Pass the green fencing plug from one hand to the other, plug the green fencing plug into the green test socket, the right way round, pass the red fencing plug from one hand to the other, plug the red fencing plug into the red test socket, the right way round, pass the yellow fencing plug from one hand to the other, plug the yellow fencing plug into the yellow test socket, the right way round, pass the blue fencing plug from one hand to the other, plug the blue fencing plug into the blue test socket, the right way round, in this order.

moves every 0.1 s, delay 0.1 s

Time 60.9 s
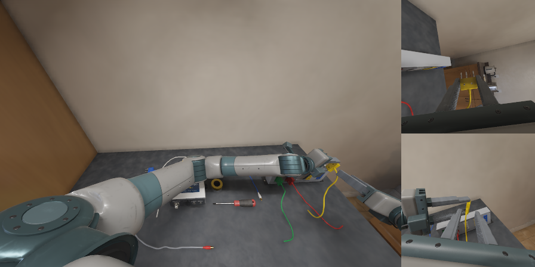C537 R633610331514535592591532474036e621638202 L636615348591531527533406500043e492614342 E529538

hold
hold
hold
hold
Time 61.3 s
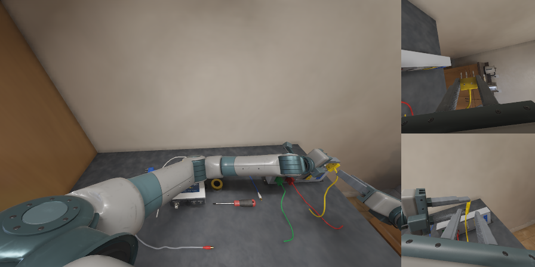C537 R633610331514535592591532474036e621638202 L636615348591531527533406500043e492614342 E529538

hold
R499503510499503500500
R500507521498505501500
R501511532497506501500
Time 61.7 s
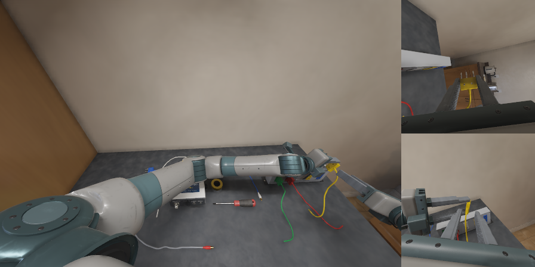C537 R633611333516536592591531472036e619639206 L636615348591531527533406500043e492614342 E529538

R503513535497505500500e491505538 L498499500
R504512533498504500500e493503532
R504510527
R502506517
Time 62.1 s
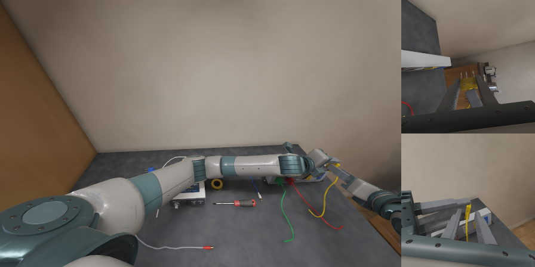C537 R635615344520539590589531466036e617640216 L636615348591532527533406500043e492614341 E529538

hold
hold
hold
R498499500500500500464
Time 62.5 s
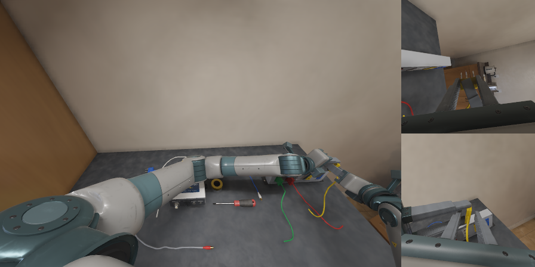C537 R636616347521539590589531466036e616641218 L636615348591531527533406500043e492614342 E529538

hold
hold
hold
hold
